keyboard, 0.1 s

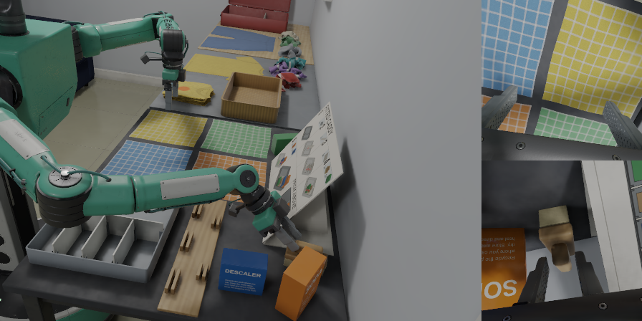R 203 647 676, 72 66 -20, 27 0 96, 34. L -187 558 1241, 0 100 0, 4 0 100, 110. Base. Camera 1523, 6 53 84, 99 -11 0

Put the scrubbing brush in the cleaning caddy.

R> d1 f2
